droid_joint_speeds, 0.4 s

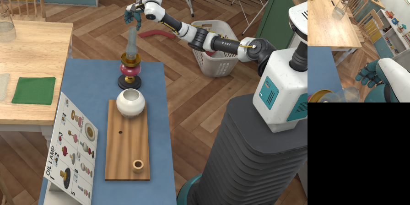R joints 39 58 89 22 -105 46, 433 -636 1155, -1 -2 -100, 45 -89 2, 54, tips 15 12 124, 21 81 126, 4 81 125, -12 82 122, -27 84 109. Torso joints 382. Base. Camera 863 707 2121, -28 -63 -73, -95 31 9

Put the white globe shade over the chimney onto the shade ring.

[0.18, -0.40, 0.30, -0.46, -0.24, 0.16, 0.75, 0.001, 0.034, -0.003, -0.001, -0.025, -0.002, 0.000, -0.020, -0.001, 0.000, -0.022, 0.000, 0.000, -0.022, 0.000, 0.000, 0.000, 0.000, 0.000]
